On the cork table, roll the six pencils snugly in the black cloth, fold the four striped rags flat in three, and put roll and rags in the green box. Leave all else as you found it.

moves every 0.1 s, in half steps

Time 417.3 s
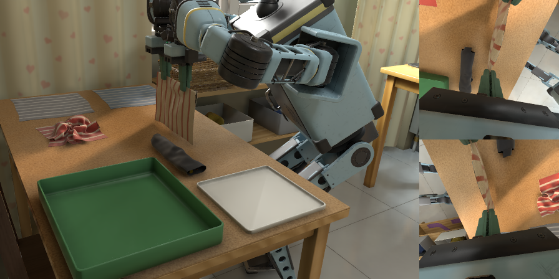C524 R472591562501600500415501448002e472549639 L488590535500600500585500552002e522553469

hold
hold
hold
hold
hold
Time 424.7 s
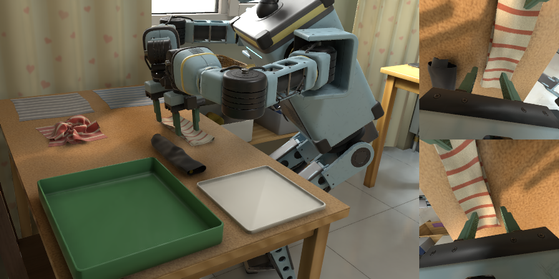C524 R473624564510599506415512448056e471566638 L490623536509599505585490552056e523570466

R493496497498500505500 L492496494e501490498
R495498498498500504503 L495498498498500504500e500490500
R495498498 L495498498498500504500
R496498498499500502500 L496498498
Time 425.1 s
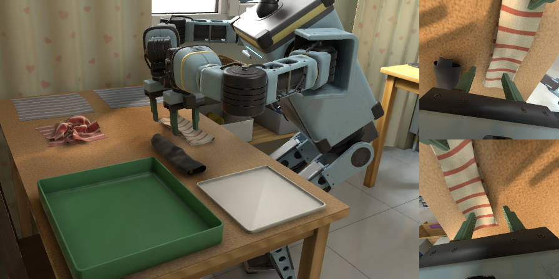C524 R472624563508600505415509448060e471565638 L489623535507600503585492552058e523569467

hold
L500500500500500500503
hold
hold
hold
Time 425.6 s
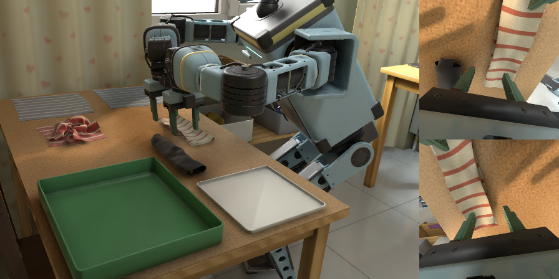C524 R472624563507600504415508448060e471565638 L489623535507600503585493552061e523569467

R497490507499500502505
R493478516497500503510
R492474523496500505500
R491478526498500504505
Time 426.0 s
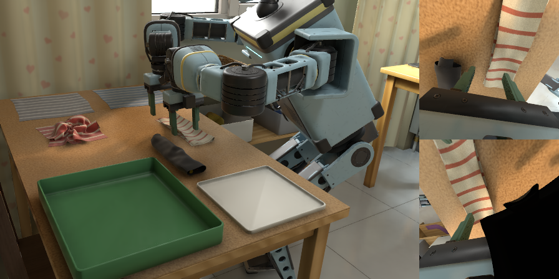C524 R471620567505600502415505448075e470563642 L489623535507600503585492552061e523569467

R488482527498500504500
R485488530499500502504
R482494536499500502500
R480500541499500502505
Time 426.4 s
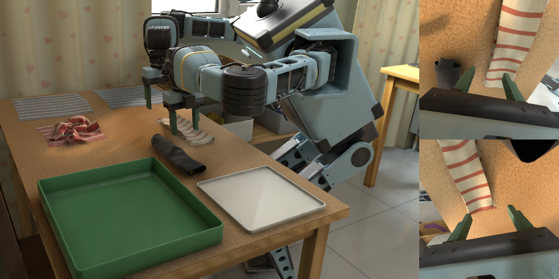C524 R468617573503600502415503448079e470562649 L489623535507600504585492552061e523569467

R474502550e500496550
R471502557499500502505
R466502562
R465502565499500502504
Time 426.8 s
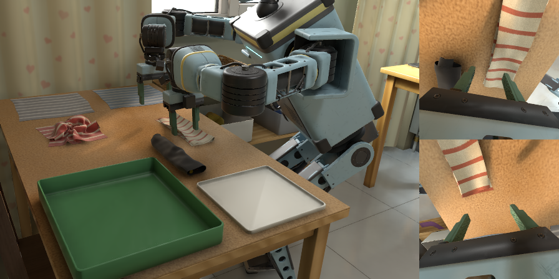C524 R462618585502600501415502448089e470562661 L489623535507600504585492552061e523569467

R463502569
R464504567502500501503e511498559
R465504565e513496556
R466504564500502500503e512500547
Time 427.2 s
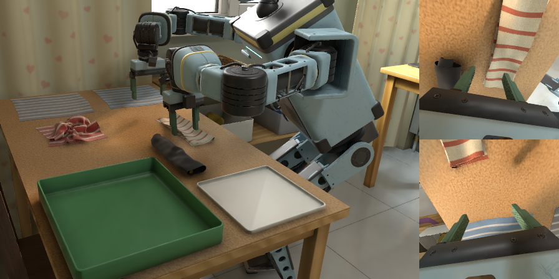C524 R454618599501600501415501448096e472562674 L489623535507600504585492552061e523569467

R469506556
R472506549499500502500
R479506539
R483506530
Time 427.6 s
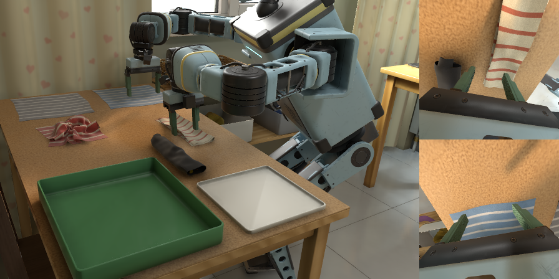C524 R447620611501600500414501448099e475563682 L489623535507600503585492552061e523569467

R488510523
R491514516
R493520512
R493524510
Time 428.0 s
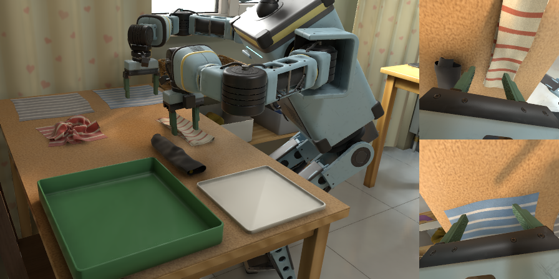C524 R445623614501600500414501448099e476565685 L489623535507600503585492552061e523569467

R495528511
R496526509502500501500
R498520505
R499512502
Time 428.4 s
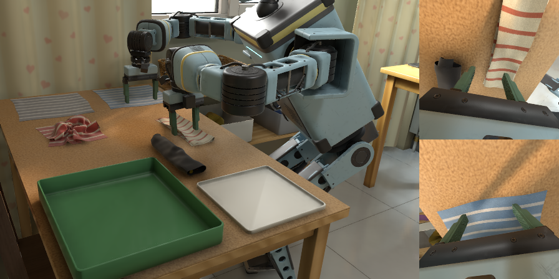C524 R445628616501600501414501448099e476567686 L489623535507600503585492552061e523569467

R500506500
R500502500
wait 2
R500502500
R500506500
